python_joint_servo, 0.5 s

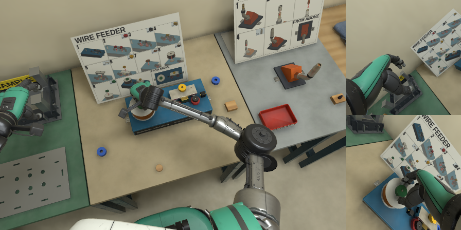R joints 67 35 -68 93 45 -66 40, 585 -77 115, 1 0 -100, 96 29 1, 32, tips 14 22 124, 24 70 125, 6 70 125, -10 41 64, -21 39 58. L joints 96 70 -80 116 -122 53 -136, 566 219 322, 37 -7 -93, -91 20 -37, 64, tips 15 -7 125, 24 -86 126, 7 -87 126, -10 -40 66, -21 -39 60. Torso joints 291. Camera 111 -97 986, 41 -9 -91, -28 -96 -3
right.servo_j([1.177, 0.603, -1.195, 1.616, 0.779, -1.153, 0.693])
right.gripper.move(0.032)
right.move_thumb(0.014, 0.022, 0.124)
right.move_index(0.024, 0.070, 0.125)
right.move_middle(0.006, 0.070, 0.125)
right.move_ring(-0.010, 0.041, 0.064)
right.move_little(-0.021, 0.039, 0.058)
left.servo_j([1.682, 1.214, -1.394, 2.024, -2.127, 0.929, -2.371])
left.gripper.move(0.064)
left.move_thumb(0.015, -0.007, 0.125)
left.move_index(0.024, -0.086, 0.126)
left.move_middle(0.007, -0.087, 0.126)
left.move_ring(-0.010, -0.040, 0.066)
left.move_little(-0.021, -0.039, 0.060)
torso.move(0.291)

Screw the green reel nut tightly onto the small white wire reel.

right.servo_j([1.166, 0.530, -1.193, 1.621, 0.590, -1.352, 1.039])
right.gripper.move(0.016)
right.move_thumb(0.021, 0.059, 0.111)
right.move_index(0.022, 0.052, 0.120)
right.move_middle(0.005, 0.053, 0.119)
right.move_ring(-0.010, 0.040, 0.059)
right.move_little(-0.021, 0.040, 0.053)
left.servo_j([1.682, 1.212, -1.394, 2.025, -2.128, 0.931, -2.369])
left.move_index(0.024, -0.087, 0.126)
left.move_little(-0.021, -0.039, 0.059)
